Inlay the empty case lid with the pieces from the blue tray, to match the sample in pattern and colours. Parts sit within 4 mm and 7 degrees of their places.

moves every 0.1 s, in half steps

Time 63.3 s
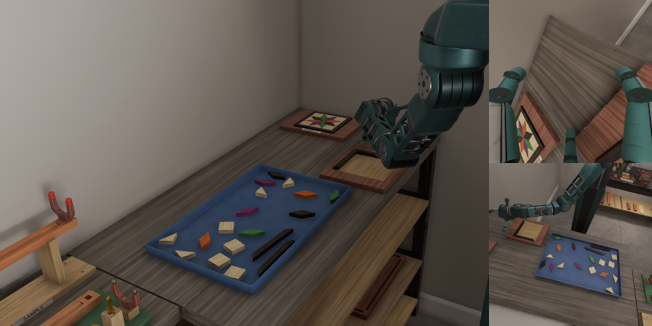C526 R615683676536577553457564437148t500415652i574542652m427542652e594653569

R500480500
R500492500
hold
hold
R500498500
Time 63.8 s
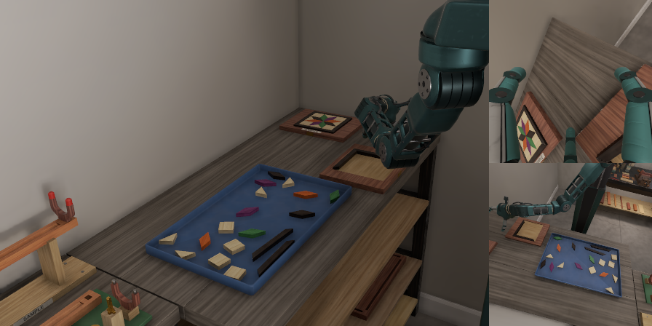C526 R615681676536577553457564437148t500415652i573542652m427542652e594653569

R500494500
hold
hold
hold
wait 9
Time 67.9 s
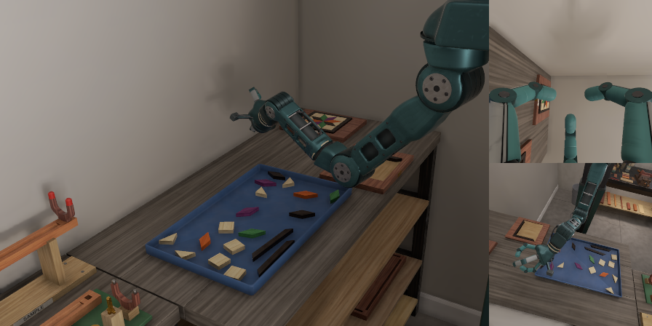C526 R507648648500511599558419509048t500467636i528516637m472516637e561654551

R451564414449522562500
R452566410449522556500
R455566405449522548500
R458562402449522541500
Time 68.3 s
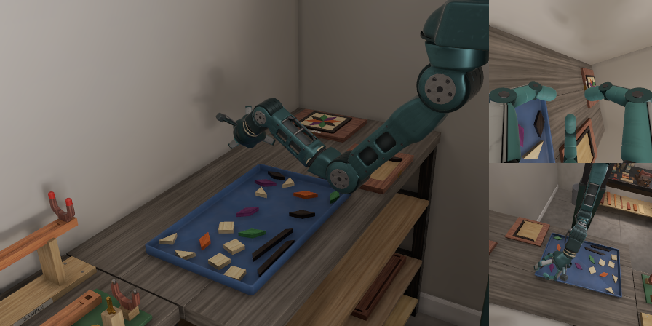C526 R497663628504547588586454521048t500467636i528516637m472516637e557655545

R459556397450522535500
R462554394448520531500
R464550394449520527500
R468546393450520522500
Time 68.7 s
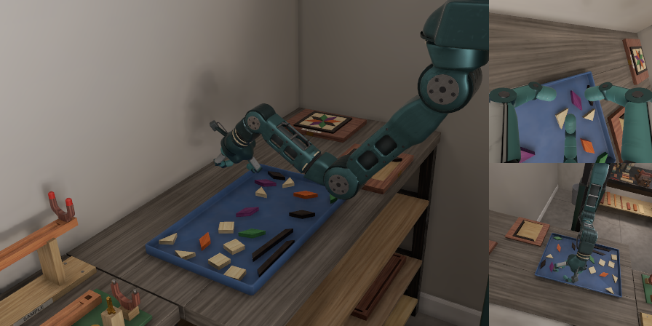C526 R488675605502577564596481519048t500467636i528516637m472516637e555656540

R469542388452520520500
R472538385450520516500
R476534384449518512500
R481530387451518510500
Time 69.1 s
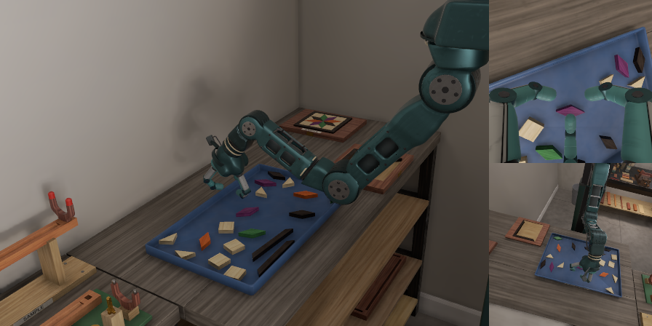C526 R482683580500594533600497509048t500467636i528516637m472516637e553656536

R485526394456518506500
R490520405462516504500
R494516421468514503500
R497514438475510499500
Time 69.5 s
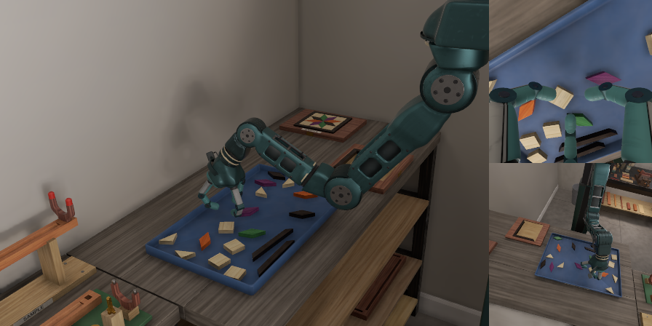C526 R480688560499600507600501497048t500467636i528516637m472516637e554658532

R498510457483506499500
R499508473487504499500
R501504487
hold
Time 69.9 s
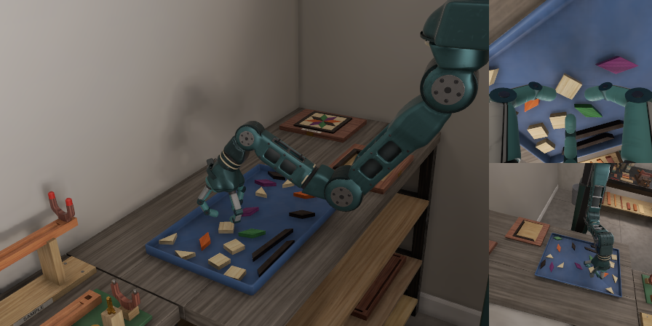C526 R480689555500600500600500495048t500467636i528516637m472516637e554658531

R500500500
hold
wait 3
R500514500
R501528502
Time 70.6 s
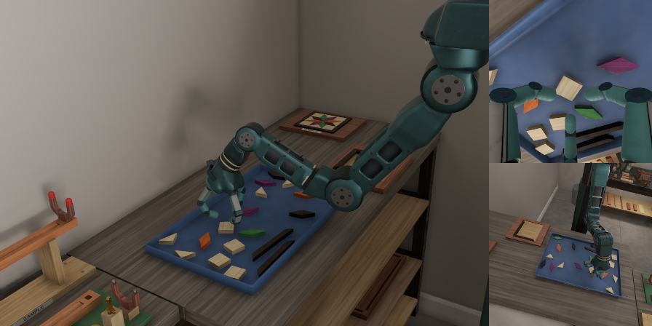C526 R480691555500600500600500495048t500467636i528516637m472516637e554658531

R501536502
R499532502
R498526501
R500518500
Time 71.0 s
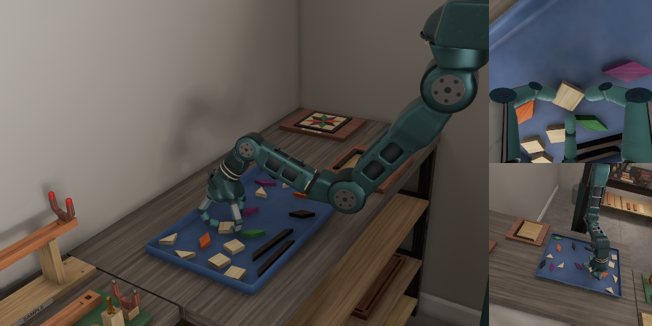C526 R480697555500600500600500495048t500467636i528516637m472516637e555660530

R500512500
hold
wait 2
Rt500505500i496498500m504498500
hold
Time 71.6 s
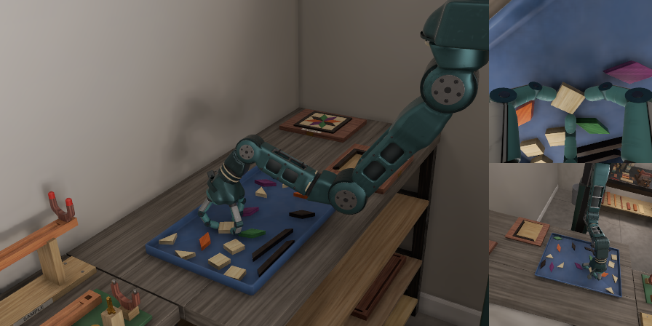C526 R480698555500600500600500495047t500468636i528516637m472516637e556660530

Ri496497500m504498500
Ri499499499m501499499
Rt500503499i497498498m503498498
hold
hold
Rt500502499
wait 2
R500488500
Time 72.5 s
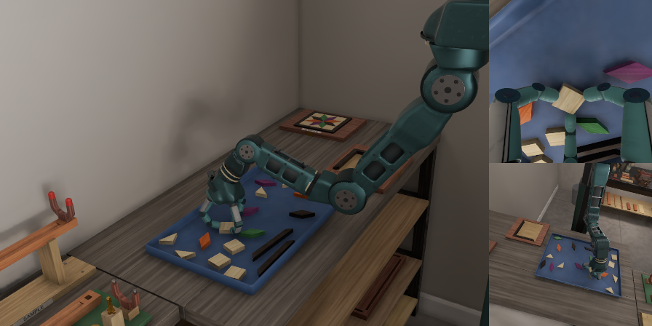C526 R480698555500600500600500495043t500472637i526515637m474515637e556660530

R501472502500502500500
R503462518
R511464539500504500500
R519476567500506500500
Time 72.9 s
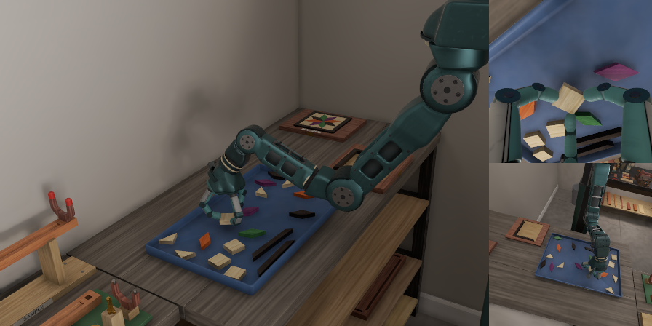C526 R480693557500600500600500494043t500472637i526515637m474515637e555658532

R527490590501510498500
R538498608501512498500
R544498614501512498500
R553498616501512498500
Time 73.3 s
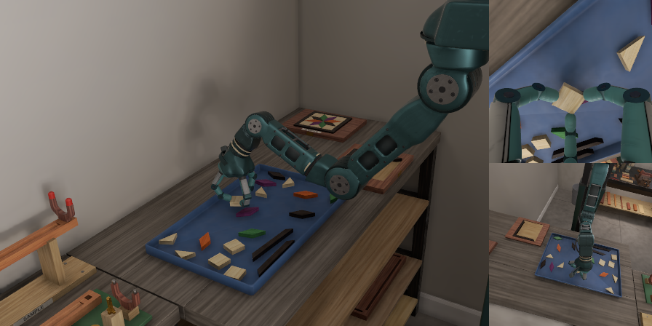C526 R488690580501600501599499485043t500472637i526515637m474515637e556656542

R560498612502512499500
R568498608502512499500
R573500604502512499500
R578500601499512498500
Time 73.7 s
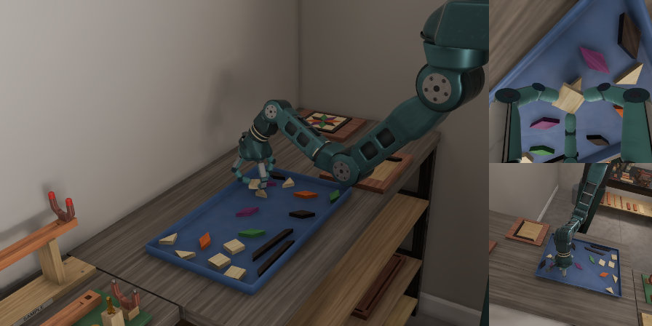C526 R503690603502600501597498476043t500472637i526515637m474515637e561653553

R581500596499512498500
R586500592502512499500
R591498587502512499500
R597500581500512500500
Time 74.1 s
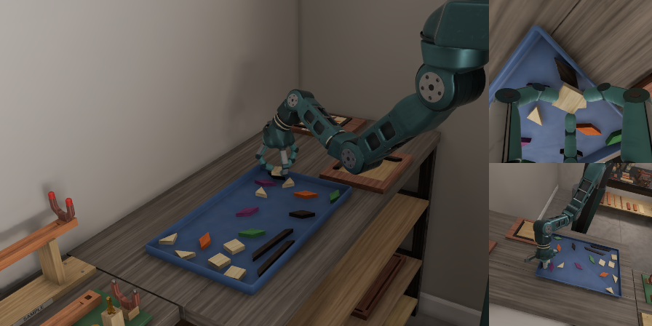C526 R521690623503600501595498468043t500472637i526515637m474515637e569650563

R601500578500512500500
R605500572500514500500
R608500567500514500500
R610500561502512499500
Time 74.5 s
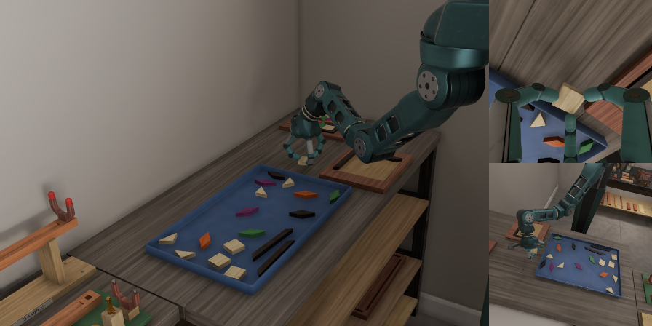C526 R543690639502600500591498459043t500472637i526515637m474515637e579647571

R613500556502512501500
R615502549501512502500i496499498m504499498
R616500542500514500500i496499498m504499498
R607500534500512500500i496499498m503500498
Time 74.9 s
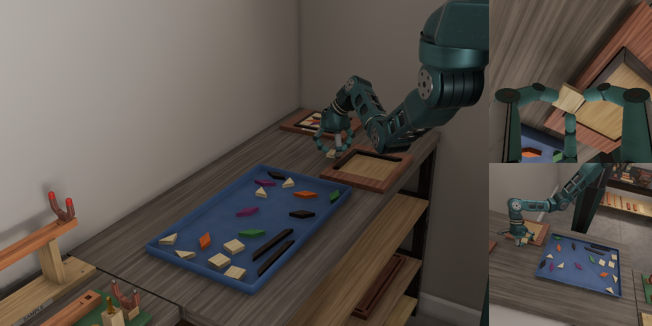C526 R568690649501600500587499451043t500472637i526515637m474515637e591645576

R596502525501510502500i496499498m504500499
R580502517501508502500i496499498m504499499
R563504511500508500500i496499498m504499499
R541508507i496499498m504499498
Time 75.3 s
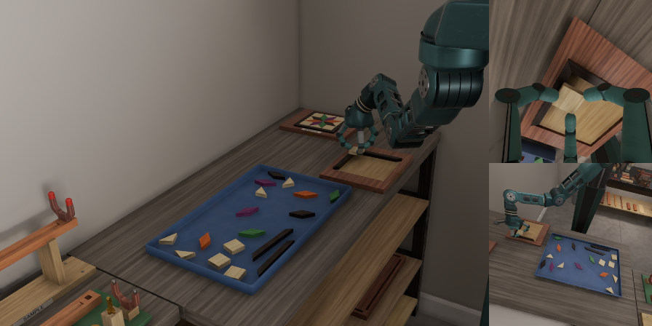C526 R584691653500600500584500446043t500472637i526515637m474515637e600643578

R522512504i496499498m504499498
R509508502i496499498m504499498
Ri496499498m504500498
Ri496499498m504500498
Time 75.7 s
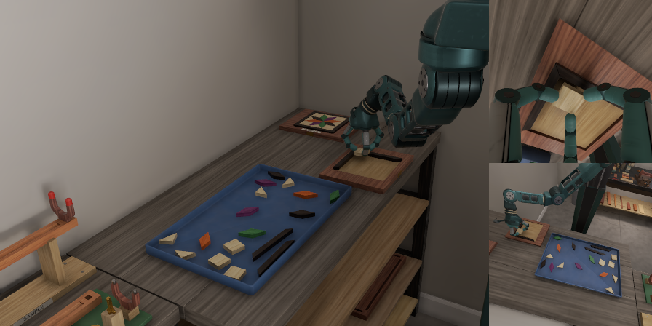C526 R588693654500600500583500444043t500472637i526515637m474515637e602643578

Ri496499499m504500499
Ri496499499m504499499
Ri496499499m504499499
Ri496499498m504499498
Ri496499498m504499498
Ri496499498m504499498
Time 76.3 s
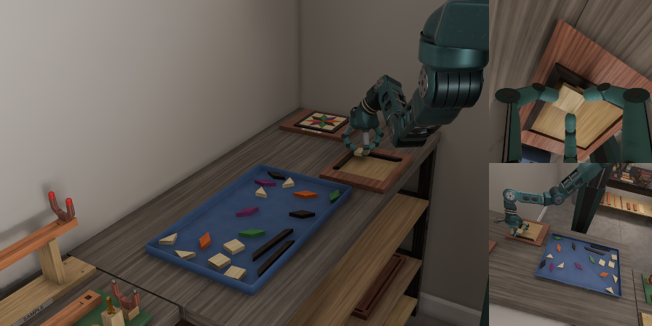C526 R588693654500600500583500444043t500472637i526515637m474515637e602643578

Ri496499498m503499499
R498500501i496499498m503499499
R494502502501500502500i496499498m503499499
R493504504i496499498m504499498
R495506504501498502500i496499498m504499498
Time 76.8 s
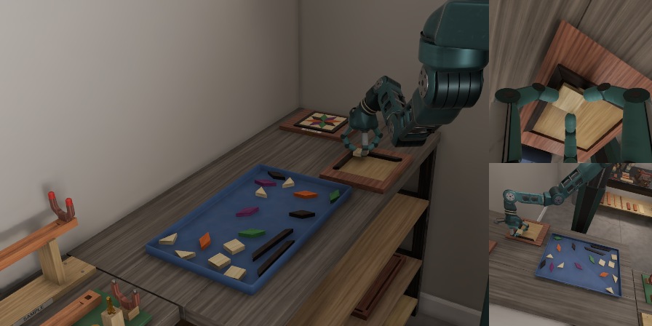C526 R587693655499600500583501445043t500472637i526515637m474515637e601642579

R497506503i496499498m504499498
R500508500i496499499m503499499
R500510500i496499499m503499499
R501508502i496499499m503499499
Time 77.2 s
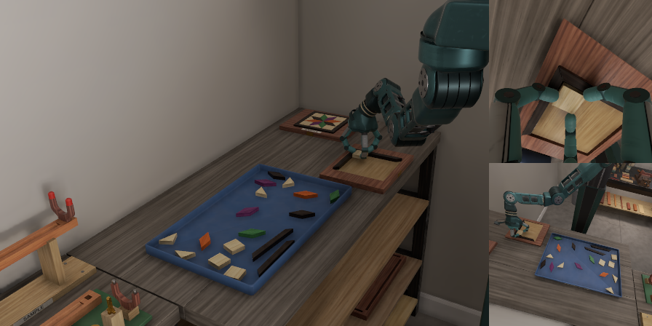C526 R587695655499600500584501445043t500472637i526515637m474515637e601642579

R499504504i496499498m504499498
R499502504i496499498m504499498
Ri496499498m504499498
R500502500i496499499m503499499
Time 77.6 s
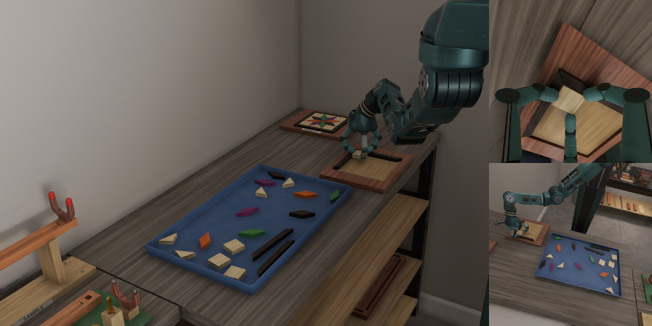C526 R587695655499600501584501445043t500472637i526515637m474515637e601641580

Ri496499499m503499499
Ri496499499m503499499
Ri496499499m504499499
Ri496500499m504499499
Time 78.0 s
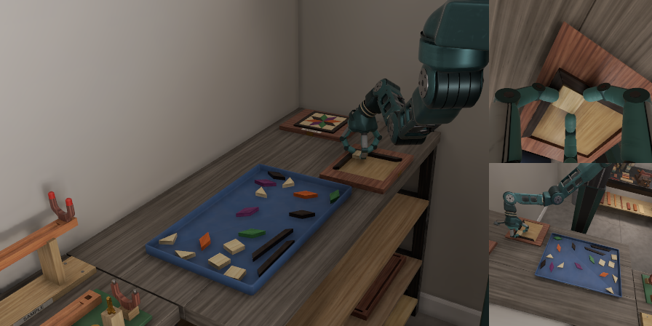C526 R587695655499600501584501445043t500472637i526515637m474515637e601641579

Ri496500499m504499498
Rt500501499i497500499m503499499
Rt500501500i499500500m501500500
Rt500499500i501500500m499500500
Rt500498500i501501500m499501500
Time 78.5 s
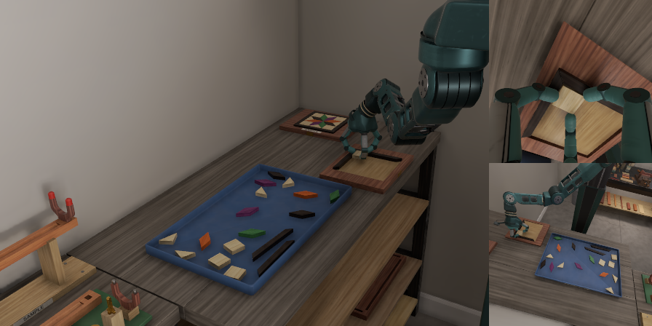C526 R587696655499600501584501445043t500472637i526515636m474515637e601641579

Rt500497500i502501501m498501500
Ri503502502m498501500
hold
hold
R500500500i503502502
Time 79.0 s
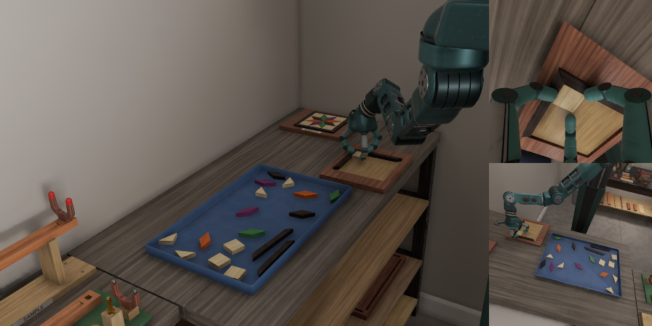C526 R587695655499600501584501445047t500469637i527516637m472516637e601641579

R500498500i503502502
R498494501i503502502
R492486500500498500500i503502502
R480480502502496499500t500499500i501501501
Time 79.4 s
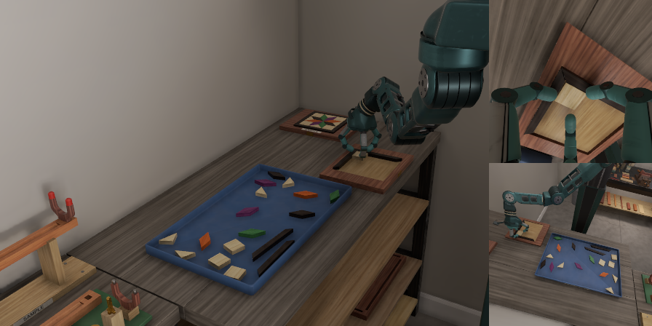C526 R586693655499600501584501446050t500469637i530518639m472516637e601641580

R459478503504492501500i499499499
R440480500506486500500i498499498
R417482494506480500500
R401484486504478501500
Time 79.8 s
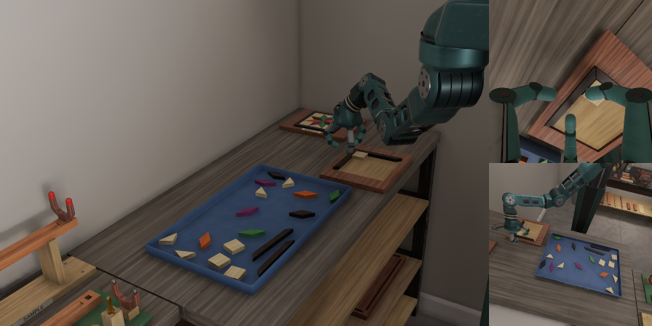C526 R572689655499600505590503456049t500468637i529517637m472516637e595641579

R388484477504476501500
R381486469504472499500
R379492461502470499500
R381496454502472501500
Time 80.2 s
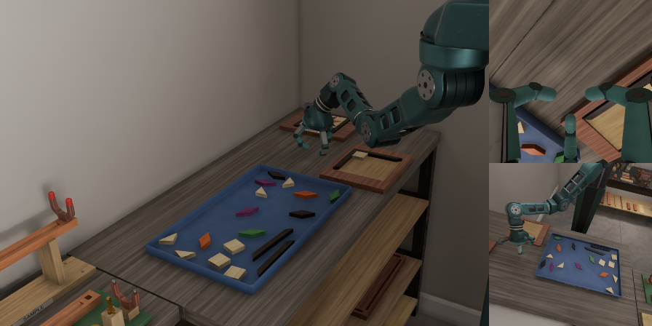C526 R547687648498600507597504475049t500468637i529517637m472516637e584641578

R387500444500472500500
R391504437498472501500
R396506432498472499500
R402512426496472499500
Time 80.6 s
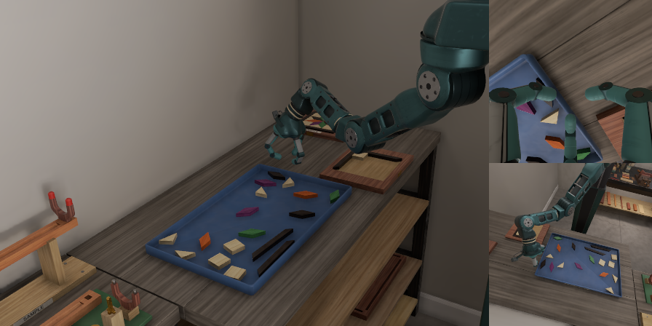C526 R524688635498600505600502495049t500468637i529517637m472516637e572642573

R413514427496476499500
R429516433495478497500
R446516442495482497500
R459514451496486499500
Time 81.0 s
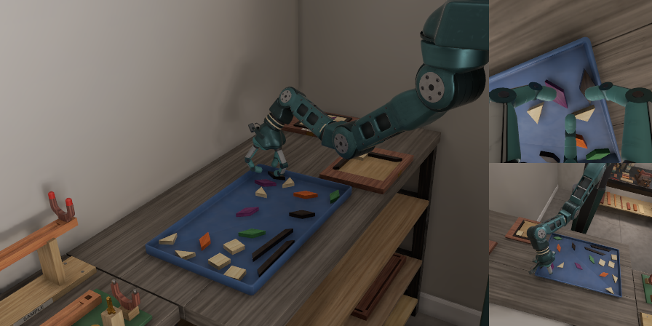C526 R511691622499600502600501509049t500468637i529517637m472516637e564643568

R473512464496490499500
R483510476498494499500
hold
R499502496
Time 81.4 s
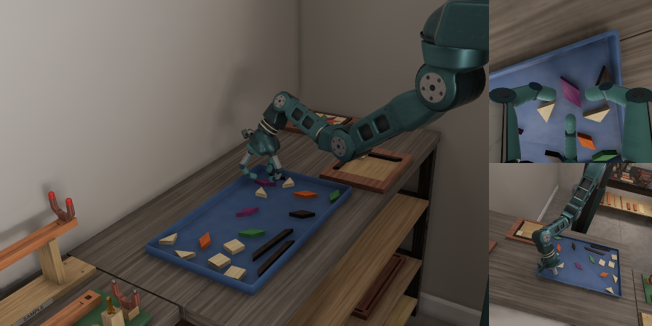C526 R506693617500600500599500514049t500468637i529517637m472516637e562643566

hold
hold
hold
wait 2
R500512500499498498500t500504500i495497499m504498499
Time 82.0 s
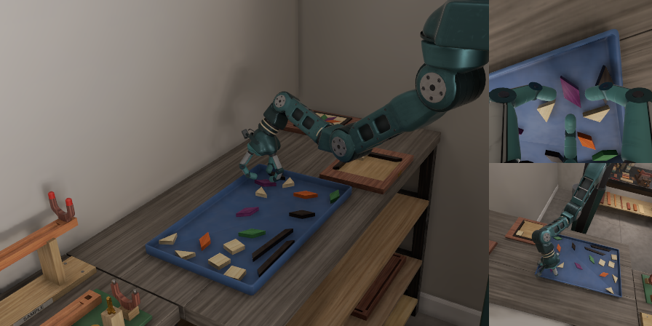C526 R506693617500600500599500514049t500468637i529517637m472516637e562644565

R500524500499496498500
R500524500
R500518500t500502500i498499500m503498500
R500510500m502499500
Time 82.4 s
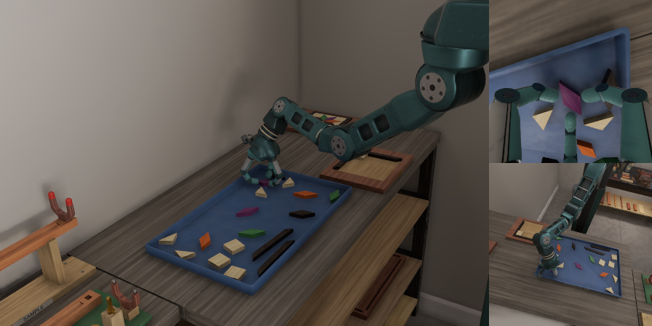C526 R506698617501600500599499516039t500472637i524514636m476514636e562643566

R500504500
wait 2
Rt500505500i496498500m504497500
R499502498
R499502498499500502500i496498500m504497500
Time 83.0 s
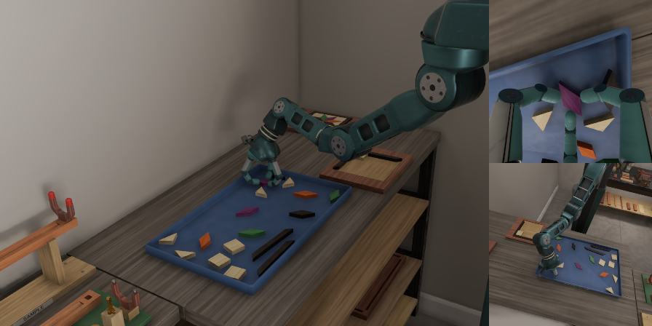C526 R506698617500600500599500516032t500476637i521512636m479512637e562643566

Rt500503500i496498500m504498500
R500500500500500500500t500499499i498499499m502499499
Rt500500498m502499498
Ri498499498
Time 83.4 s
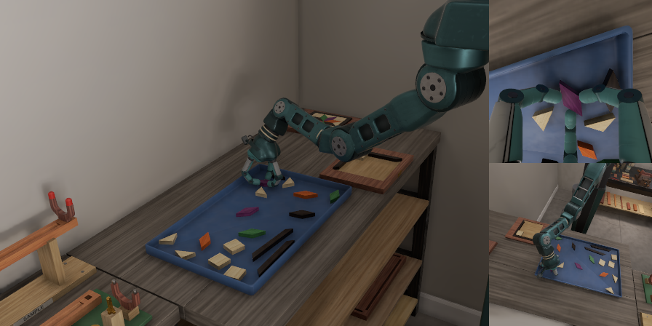C526 R506698616500600500599500516031t500476636i521512637m480511637e562643566

hold
R500498500
R500486500
R500472500
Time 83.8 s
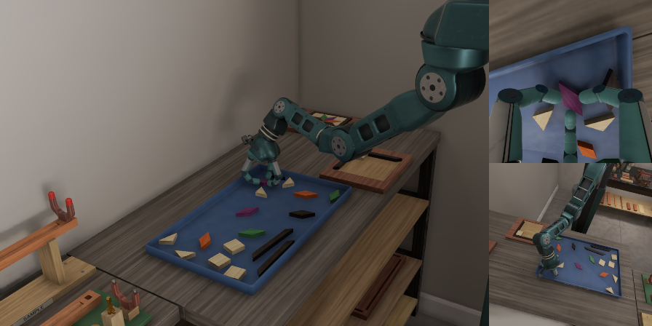C526 R506697616500600500599500516030t500476636i521512636m481511636e562643566

R500462500
R502460501
R511472511500502500500m501499500
R524488520500506500500
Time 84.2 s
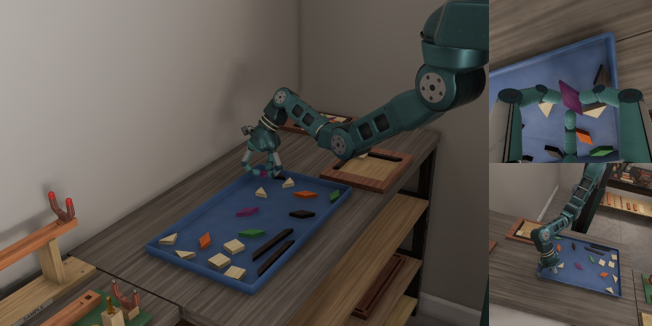C526 R507690617500600500599500516030t500476636i521512636m481511636e562643566

R540496532501512502500
R554496543502514501500
R573496552502518499500i499498499
R589496558500522500500i499498499
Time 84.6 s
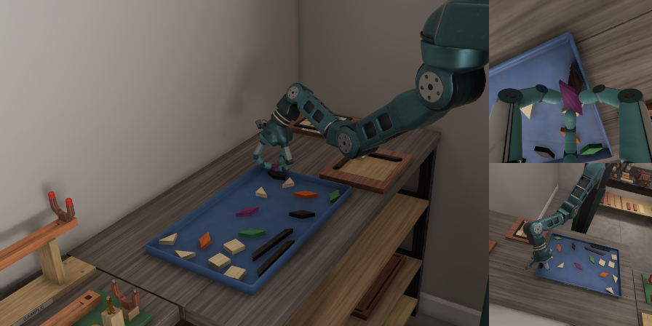C526 R518689626499600501600501505030t500476636i521512636m481511636e568643569

R604498560500526500500i499498499
R614500559502526499500i499498499
R619500554502528499500i499498499
R621500547500528500500i499498499
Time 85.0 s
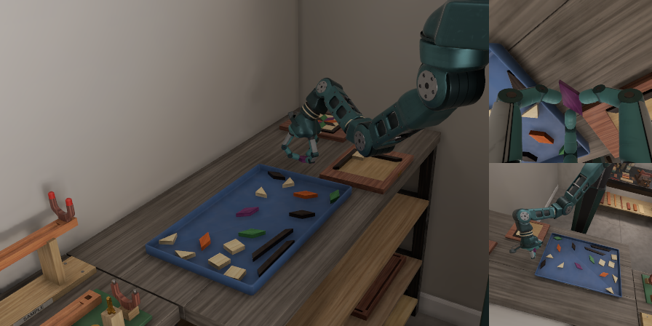C526 R539689637499600502599501488030t500476636i521512636m481511636e580645573

R623504538500528500500t500500501i499498499
R623506532499526498500i499498499
R617506523499524498500i499498499m500499499
R604506515498522499500t500501499i499498499m500499499
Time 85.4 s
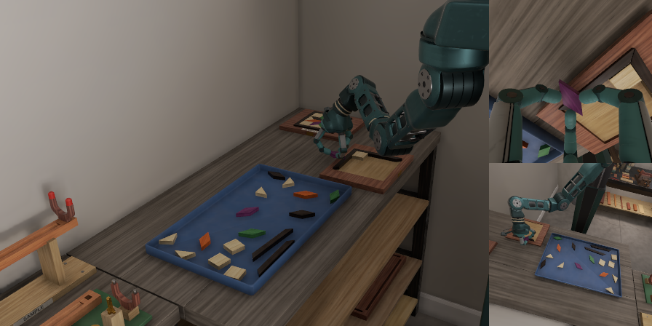C526 R568690645499600501594501467030t500476637i520512636m481511636e593647575

R585508507498520499500m501499499
R568508504498516499500
R544512502499510498500
R525514499
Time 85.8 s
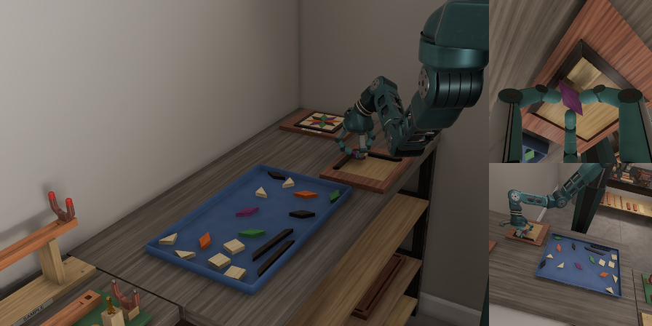C526 R583692646500600500590500456030t500476636i520512636m481511636e600648574

R510510499500502500500
hold
hold
hold
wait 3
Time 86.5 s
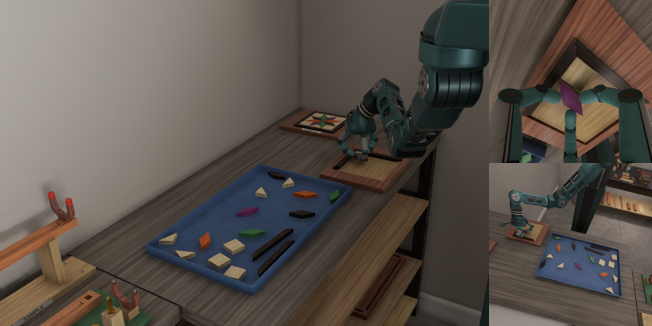C526 R584693646500600500589500455030t500476636i520512636m481511636e600648574

R499500496502500499500
R500502494504502499500
R501504496
R499508498
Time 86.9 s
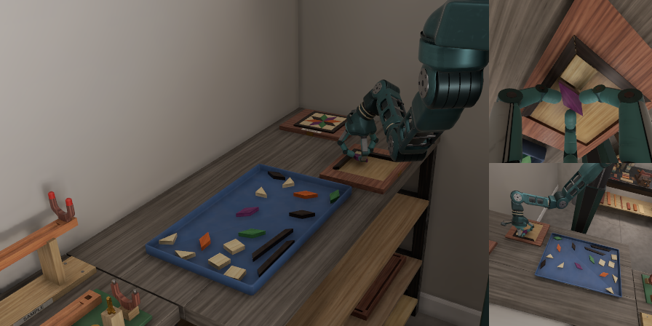C526 R584694645500600501589501454030t500476636i520512636m481511636e600650572

R500508500
R500510500
R501508502
R501506504
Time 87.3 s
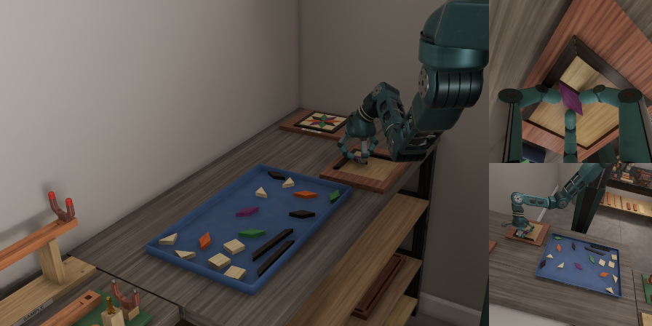C526 R584696646500600501589501454030t500476636i520512636m481511636e600650572

hold
R501500504
hold
R500500500
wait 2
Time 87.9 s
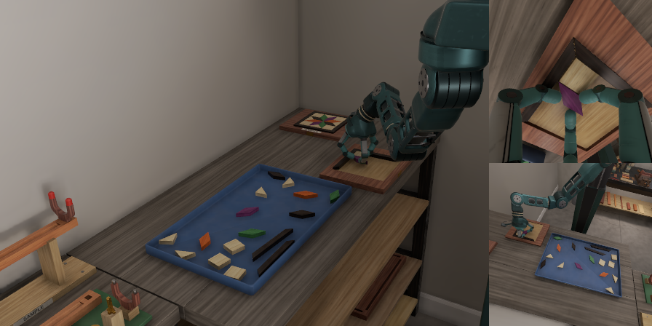C526 R584696646500600501589501454030t500476636i520512636m481511636e600649572

Rt500501500
Rt500499500i499500500m501500500
Ri501501500m499501500
Rt500498500i502501500m498501500
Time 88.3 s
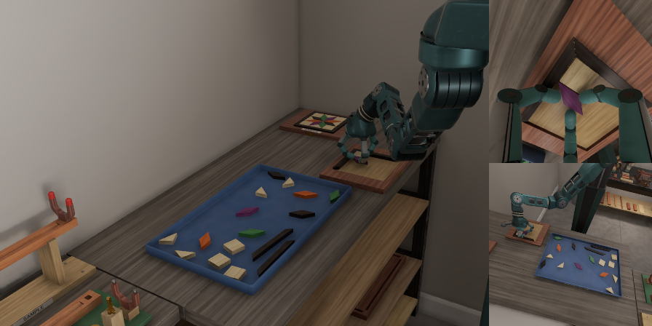C526 R584696646500600501589501454031t500475636i521512636m481511636e600650572

Rt500497500i503502500m497502500
Rt500498500
hold
hold
R500498500
